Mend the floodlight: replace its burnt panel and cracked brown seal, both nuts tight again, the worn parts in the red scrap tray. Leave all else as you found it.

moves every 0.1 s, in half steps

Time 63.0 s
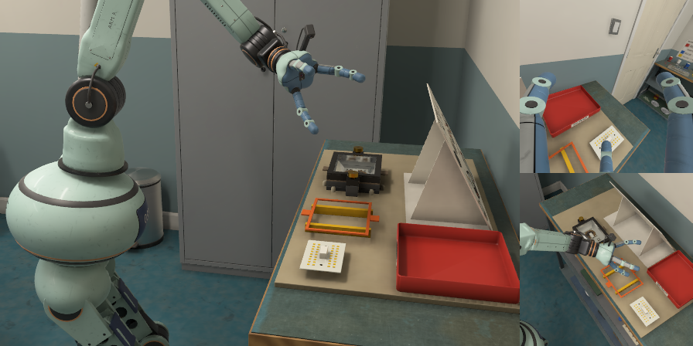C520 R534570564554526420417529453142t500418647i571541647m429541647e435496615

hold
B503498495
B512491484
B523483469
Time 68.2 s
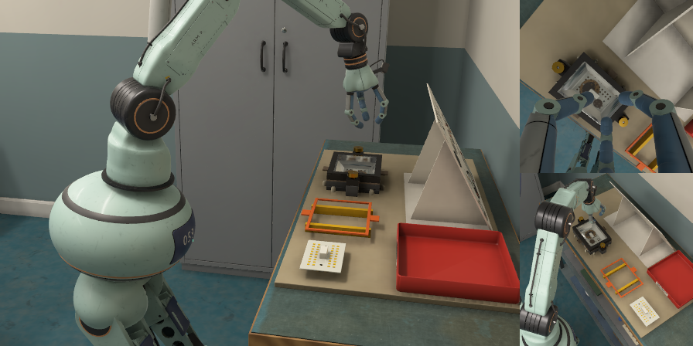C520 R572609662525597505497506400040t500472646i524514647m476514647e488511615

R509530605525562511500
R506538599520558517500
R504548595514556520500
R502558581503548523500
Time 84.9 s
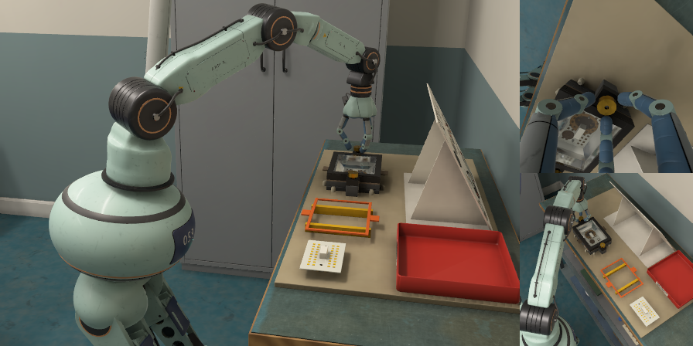C520 R571636689501600500596500473037t500474647i523514646m478513646e505545638

R500500500501610501500
R500500500500610500500
R500500500500608500500
R500500500501610501500
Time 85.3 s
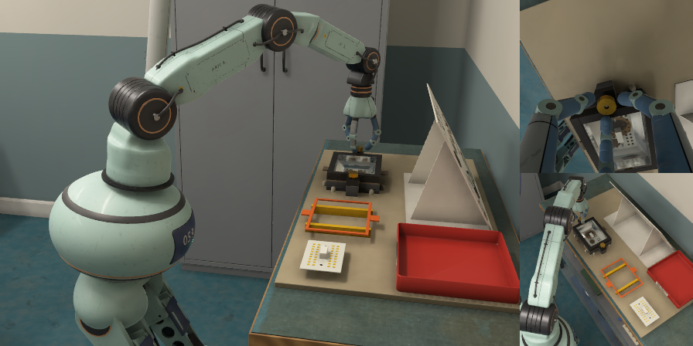C520 R571636689500600500545500411037t500474647i523514646m478513646e506546638

R500500500501610501500
R500500500500610500500
R500502500500610500500t500505500i496498500m504498500
R500500500501608499500
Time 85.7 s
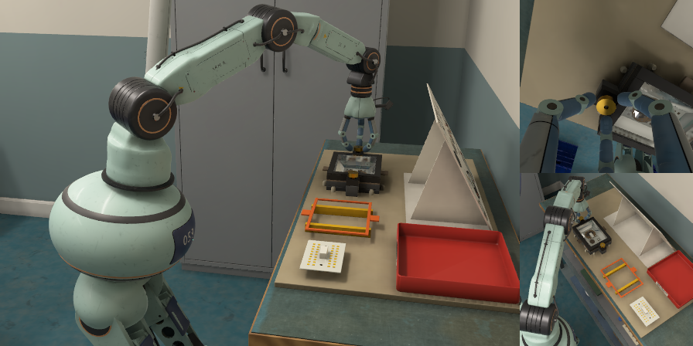C520 R571637689500600500465500406033t500476647i521513646m479512646e506546638

R500500500500584500500t500505500i496498500
R500500500500540500500t500505500i496497500m504498500
Rt500505500
Rt500500499i496497500m504498500
R500500500500500500500t500504498i496497498m504497498
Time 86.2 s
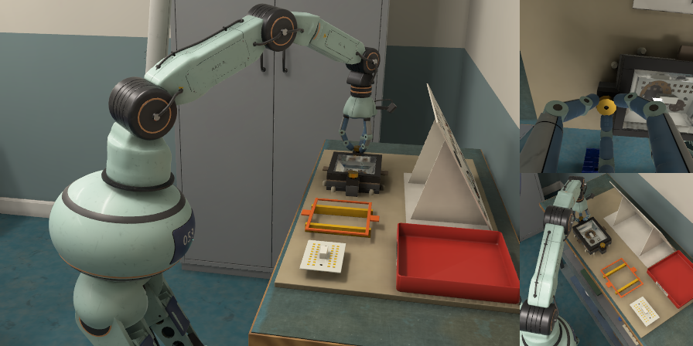C520 R571636689501600500441501420024t500480647i517510647m483510647e505545638

Rt500513494i486492492m513492492
R500500500t500521490i478487486m522487486
R500500500500476500500t500522488i475486483m525486483
R500498500500432500500m524486484
R499498499500402500500t500521489i476485484
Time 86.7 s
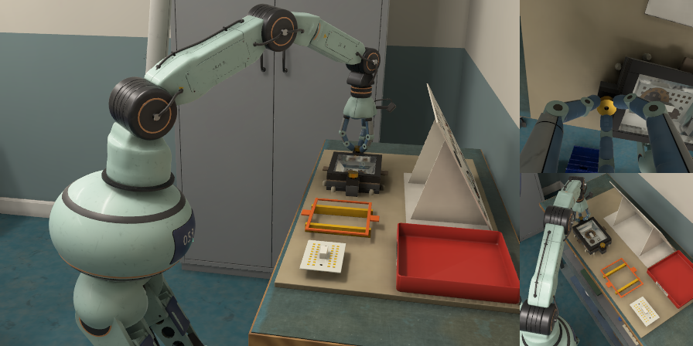C520 R571637689501600500461501408021t500482646i516510646m484509646e506546638

R499498499499392499500
R499498499499390499500
R499498499499390499500
R499498499500390500500
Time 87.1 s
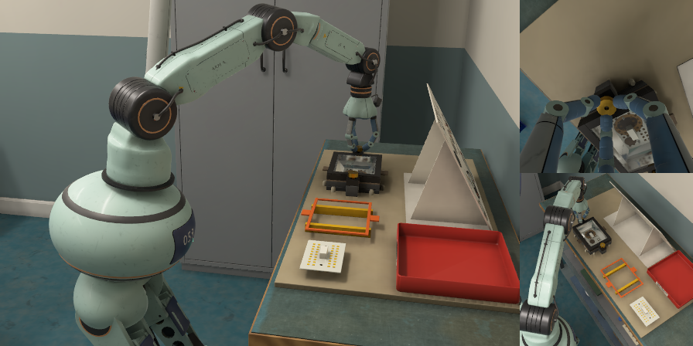C520 R571637689501600500540500408021t500482646i516510646m484509645e505545638

R500498500499390501500
R500498500497390500500
R500498500499390499500
R500498500500392500500
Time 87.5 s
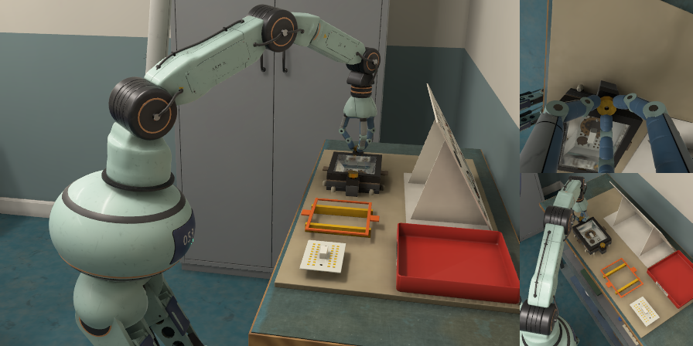C520 R571637689500600500595500468021t500482646i516510646m484509646e506546638

R500498500500392500500
R500498500499390499500
R500498500499390499500
R500498500500390500500
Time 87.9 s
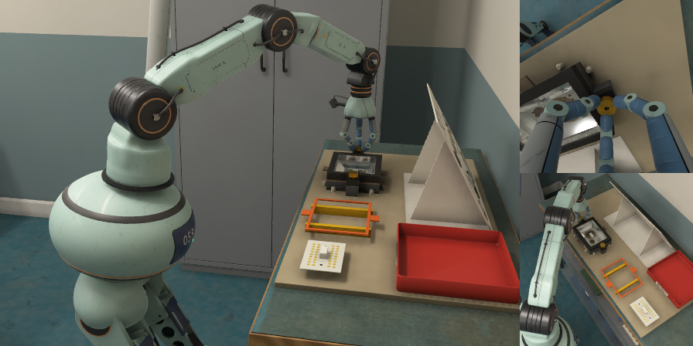C520 R571637689501600500588500547021t500482646i516510646m484509646e506546638

R500498500500390500500
R500498500499392499500
R500498500499392499500i477484484m525486484
R500498500500392500500
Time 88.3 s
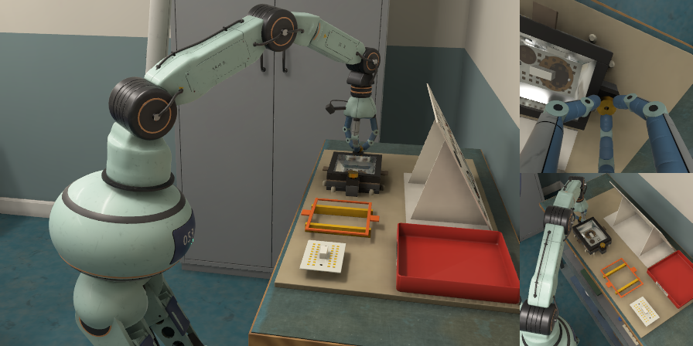C520 R571637689501600500526500597021t500482646i516510646m484509646e506546638

R500498500500390500500
R500498500499390499500
R499498501499390499500
R499498501500392500500
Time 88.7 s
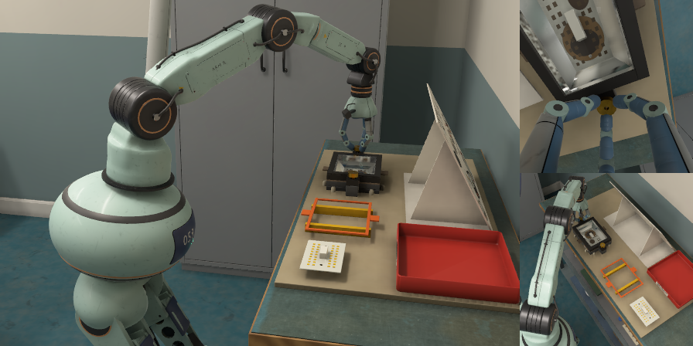C520 R571637689500600500447500584021t500482646i516510646m484509646e506546638

R500498500500390500500
R499498499499390499500
R497498500499390499500
R497498500500390500500
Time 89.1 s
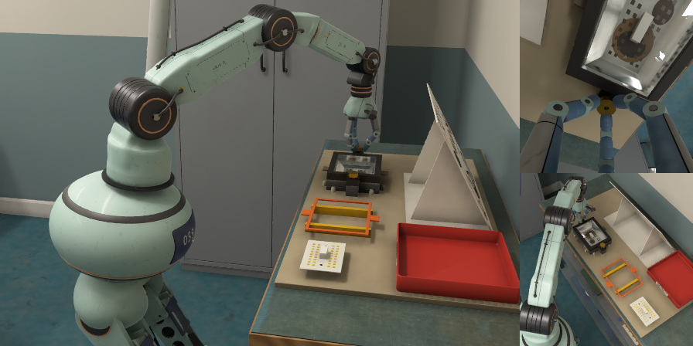C520 R571637689501600500402501518021t500482646i516510646m484509646e506546638

R499498499500390500500
R499498499500414500500t500511495i488492493m513493493
R499498499500460500500t500500499i499500500m501500500
Rt500498500i502501500m498501500
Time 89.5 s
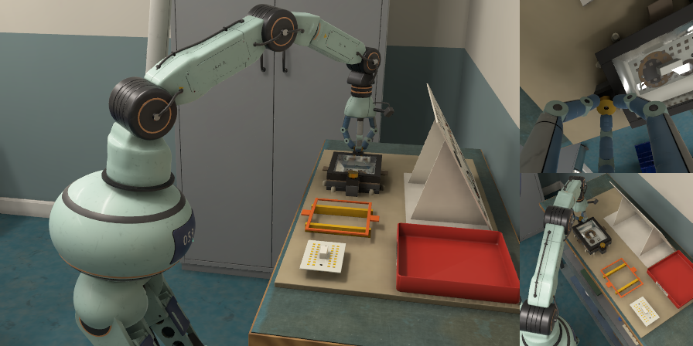C520 R571636689500600500408500460022t500481646i516510646m483509646e506546638

Rt500497500i503502500m497502500
R500500500t500495500i505503500m495503500
Rt500494500m495503500
Rt500496500m497502500
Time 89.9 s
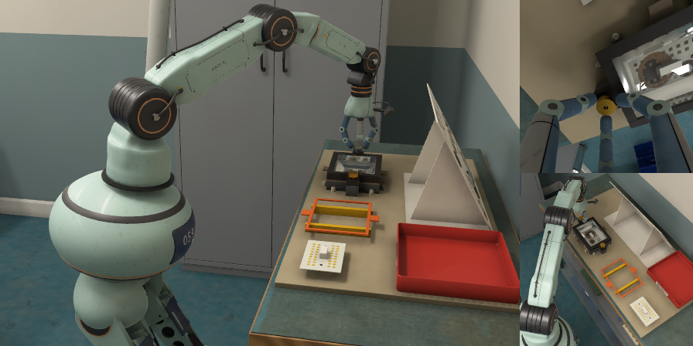C520 R571636689500600500408500460033t500475646i521513646m479512646e506545638

Ri502501500
R500500500500524500500
R500500500500568500500
R500500500500600500500
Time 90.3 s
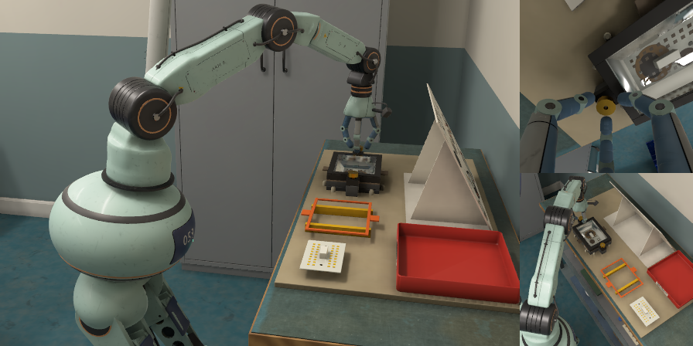C520 R571636689500600500402500482037t500473646i523514646m477513646e506545638

R500500500500608500500
R500500500501608501500
R500500500501610501500
R500500500500612500500
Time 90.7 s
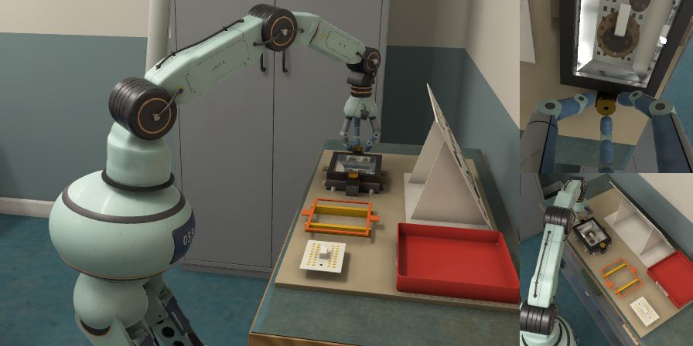C520 R571636689500600500420500560037t500473646i523514646m477513646e506545638

R500500500500610500500
R500500500501610501500
R500500500501608501500
R500500500501608501500
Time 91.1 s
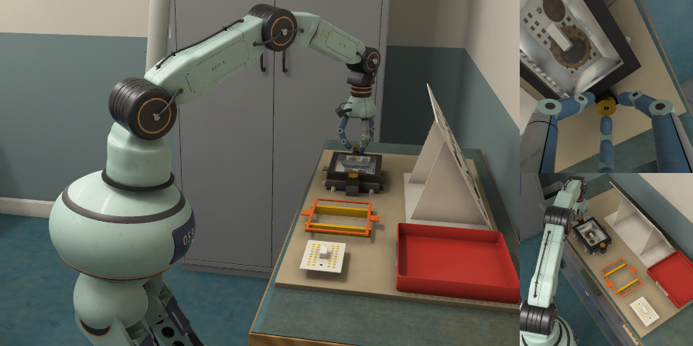C520 R571636689500600500489500599037t500473646i523514646m477513646e506545638

R500500500500610500500
R500500500500608500500
R500500500501610501500
R500500500501610501500
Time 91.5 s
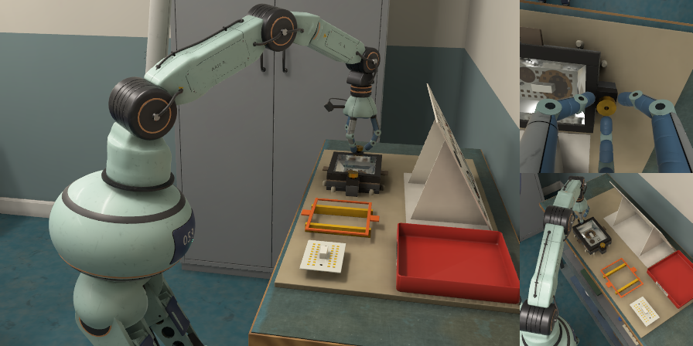C520 R571636689500600500566500575037t500473646i523514646m477513646e506545638

R500500500501610501500
R500500500500610500500
R500500500500608500500
R500500500503608500500
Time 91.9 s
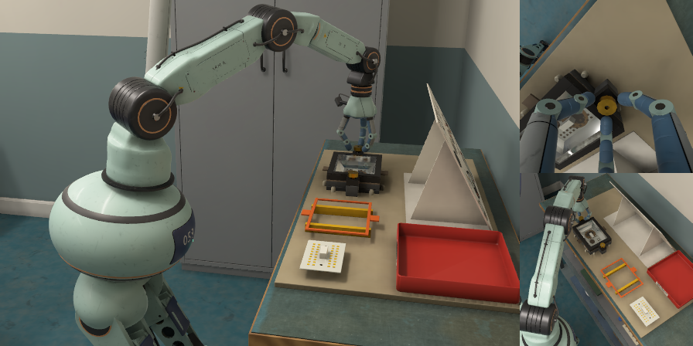C520 R571636689500600500600500502037t500473646i523514646m477513646e506546638

R500500500503608500500
R500500500500608500500
R500500500500608500500
R500500500501610501500
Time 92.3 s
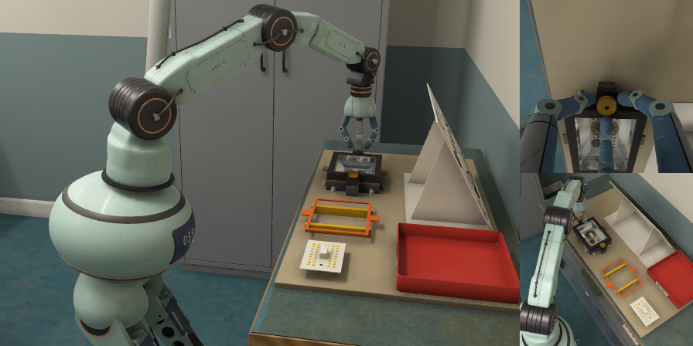C520 R571636689501600500571499429037t500473646i523514646m477513646e505545638

R500500500501610501500
R500502500501612501500
R500500500500610500500
R500500500500610500500t500505500i497498500m503498500
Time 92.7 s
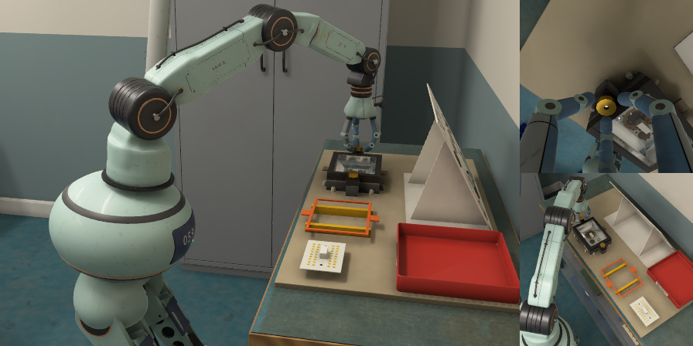C520 R571636689500600500496500400037t500473646i523514646m477513646e506546638

R500500500500610500500
R500500500500584500500t500505500
R500500500500540500500t500505500i497498500m503498500
R500500500500510500500t500505500i497498500m503498500
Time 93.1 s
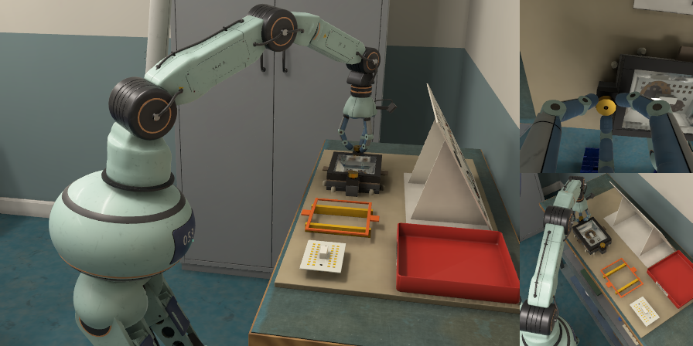C520 R571636689500600500441500419028t500479647i520512646m481511646e506546638

R500500500t500499500i497498501m503498501
Rt500499500i497498501m503498501
R500500500500474500500t500503499i499499500m501500500
R500500500500432500500t500511496i490494494m510495494
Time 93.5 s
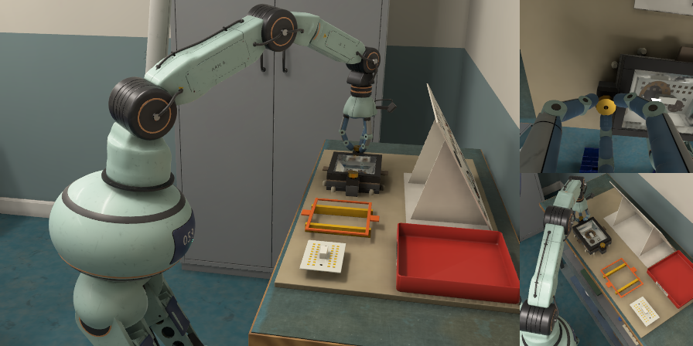C520 R571636689500600500446500416025t500479647i518510647m482509647e506546638

R500500500500402500500t500519491i480488487m520489487
R500500500500392500500t500523488i475485482m526486482
R500498500499390499500i476485484m525487484
R500498500499390499500t500521489
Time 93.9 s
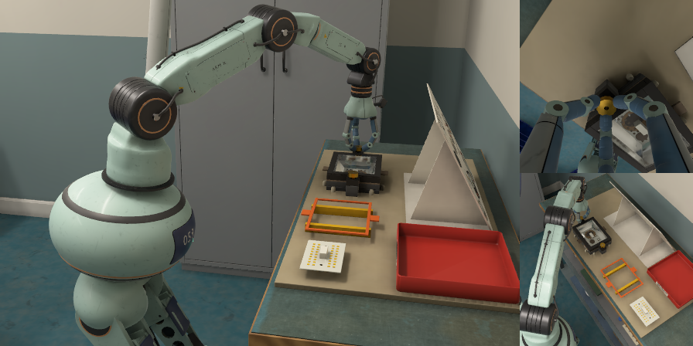C520 R571637689500600500521500402021t500482646i516510646m484509645e506546638

R500498500500390500500
R500498500500392500500
R500498500499390499500
R500498500499388499500
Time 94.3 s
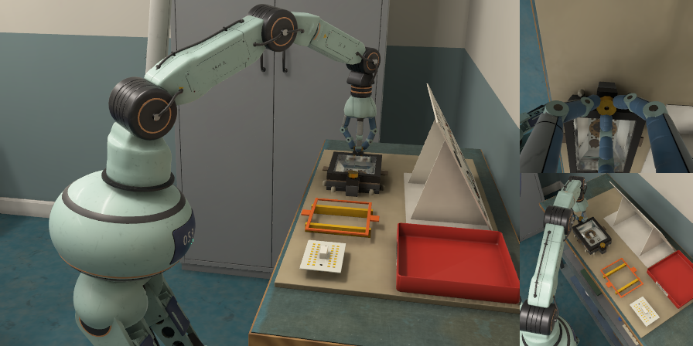C520 R571637689501600500586499449021t500482646i516510646m484509646e506546638

R500498500500390500500
R500498500500392500500
R500498500499392499500
R500498500499388499500
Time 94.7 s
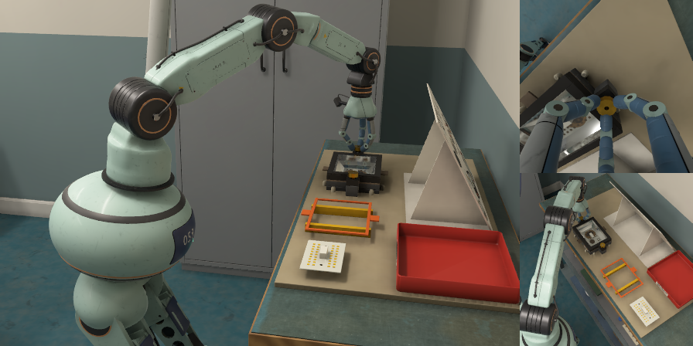C520 R571636689501600500596499527021t500482646i516510646m484509646e506545638

R500498500499388499500
R500498500500390500500
R500498500500392500500
R500498500499390499500
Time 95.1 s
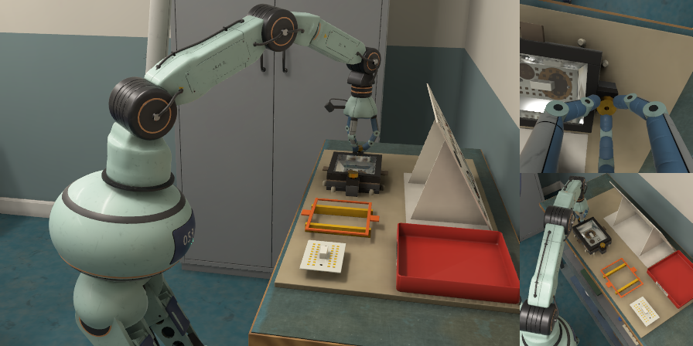C520 R571636689500600500545500589021t500482646i516510646m484509646e506546638

R500498500499390499500
R499498501499390499500
R499498501499390499500
R500498500500390500500
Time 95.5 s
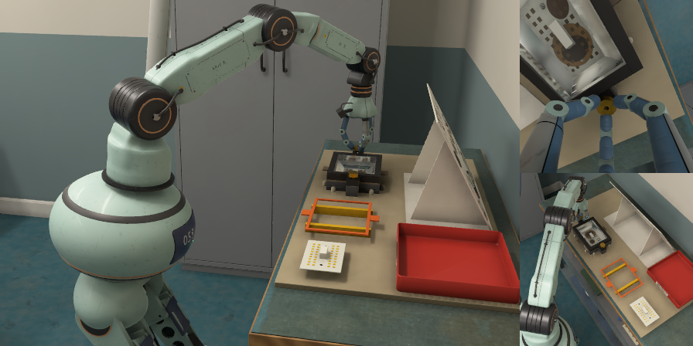C520 R571636689501600500465500594021t500482646i516510646m484509646e505545638

R500498500500390500500
R497498500499392499500m525488485
R497498500499390499500
R499498499500390500500
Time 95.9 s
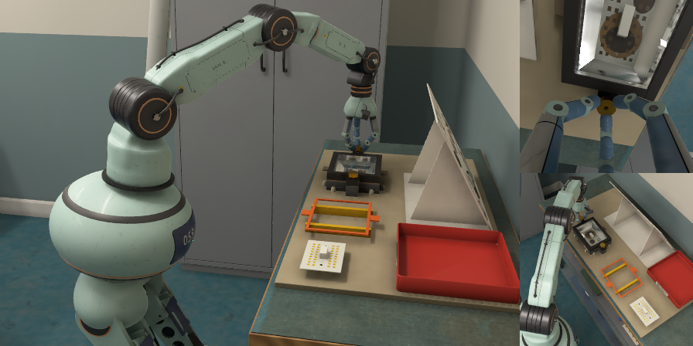C520 R571636689501600500408501538021t500482646i516510646m484509646e506545638

R499498499500390500500
R499498499499390499500
R499498499499416499500t500511495i488492493m514494493
R499498499500460500500t500501500i499500500m501500500
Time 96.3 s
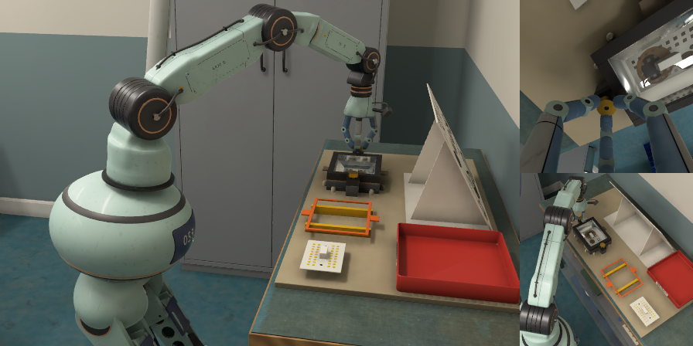C520 R571636689501600500406501465021t500482646i516510646m484509646e505545638

Rt500498500i502501500m498501500
Rt500496500i503502500m497502500
R500500500500500500500t500494500i505502500m495503500
Rt500494499m495503500
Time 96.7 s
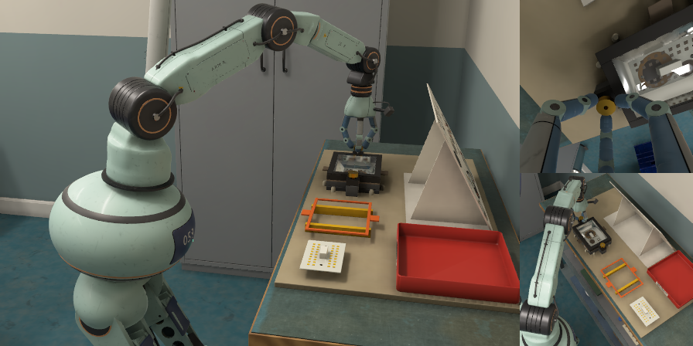C520 R571636689501600500408501460030t500477647i519512646m480511646e506545638

Rt500497500m497502501
Ri502501500m499501500
R500500500500524500500i501500500
R500500500500568500500
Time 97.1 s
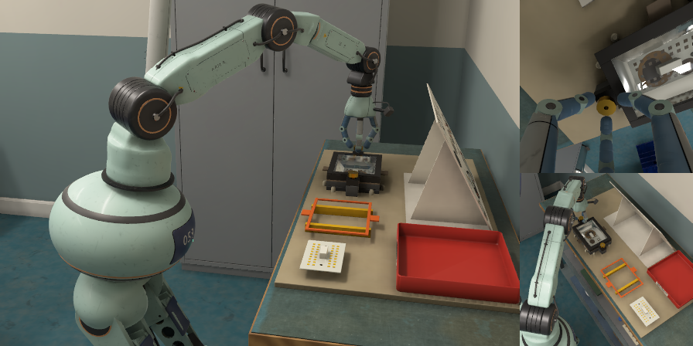C520 R571636689501600500406501467036t500474647i522513646m477513646e506545638

R500500500500600500500
R500500500501610501500
R500500500501612501500
R500500500501612501500
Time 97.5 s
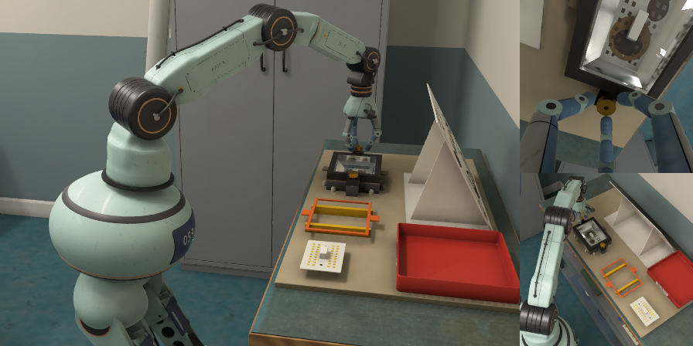C520 R571636689501600500410500544036t500474647i522513646m477513646e506545638

R500500500501608501500
R500500500500610500500
R500500500500610500500
R500500500501610501500
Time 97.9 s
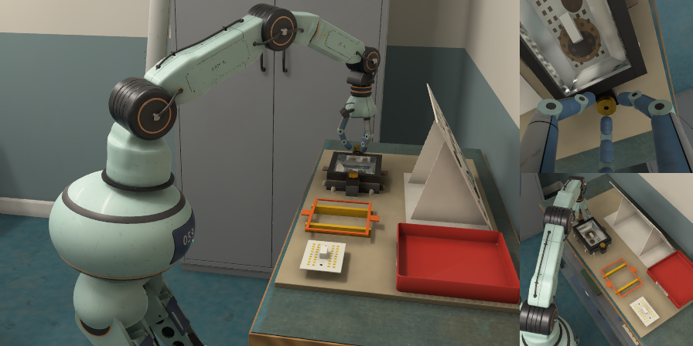C520 R571636689501600500471500596036t500474647i522513646m477513646e505545638

R500500500501610501500
R500500500501612501500
R500500500501610501500
R500500500501610501500
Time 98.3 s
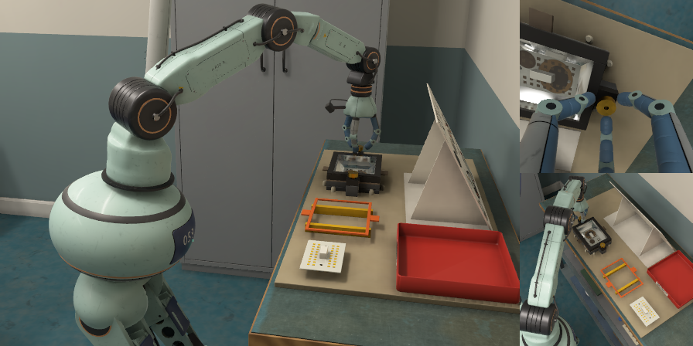C520 R571636689500600500550500586036t500474647i522513646m477513646e506545638

R500500500500610500500
R500500500500610500500
R500500500501610501500
R500500500501610501500
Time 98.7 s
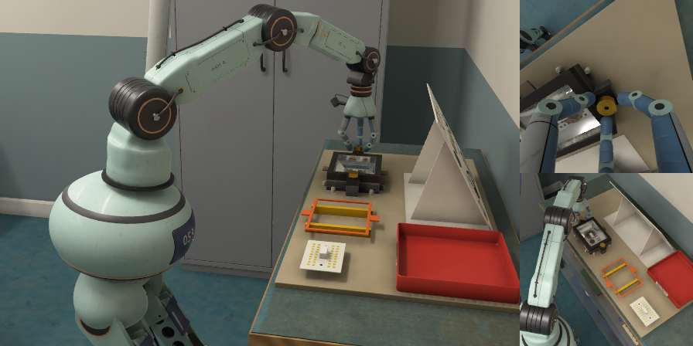C520 R571636689500600500598500521036t500474647i522513646m477513646e506546638

R500500500501612501500t500505500i496498500m504498500
R500502500500612500500
R500500500500586500500t500505500m504498500
R500500500501540499500t500505500i496498500m504498500
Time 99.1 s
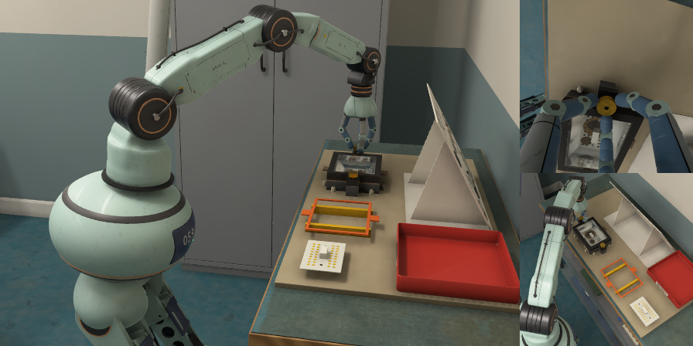C520 R571636689500600500585500448028t500479647i519511646m481511646e506546638

Rt500505500i497498500m504498500
R500500500500500500500t500500499i496498500m504497500
Rt500505497i495497497m505497497
Rt500514493i485491491m515491491
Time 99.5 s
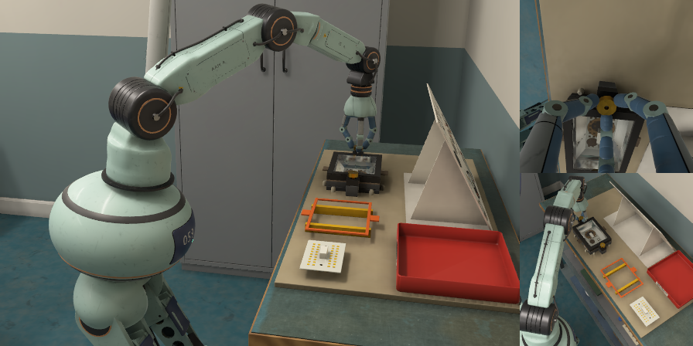C520 R571636689501600500583500444024t500480646i517510647m483510647e506545638

Rt500521490i477486485m523486485
R500500500500492500500t500522489i476486484m525486484
R500498500500454500500
R500498500499412499500t500520489i476485484
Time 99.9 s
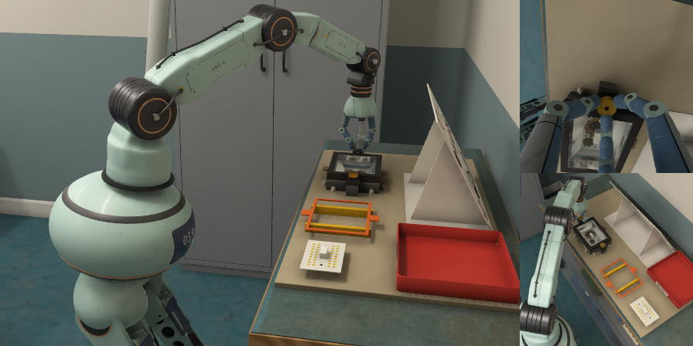C520 R571636689500600500590500456021t500482646i516510645m484510646e506546638

R500498500499394499500
R500498500500390500500
R500498500500390500500
R500498500499390499500
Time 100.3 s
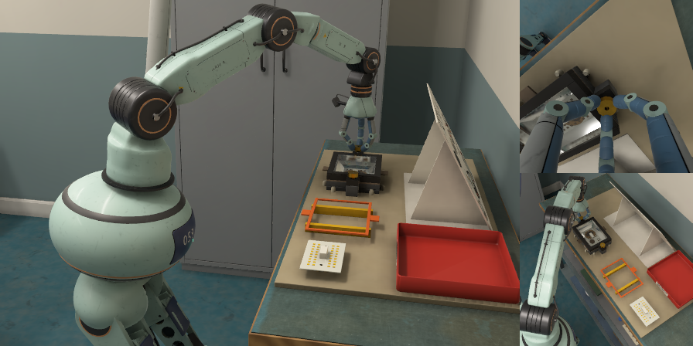C520 R571636689500600500594500534021t500482646i516510645m484510646e506545638

R500498500499388499500
R500498500499390499500
R500498500500390500500
R500498500500390500500
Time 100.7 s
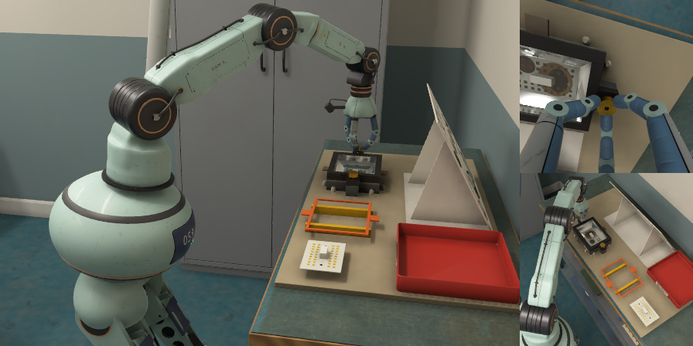C520 R571636689501600500537499593021t500482646i516510645m484510646e505545638

R500498500499388499500
R499498501499390499500
R499498501499390499500
R500498500499390499500
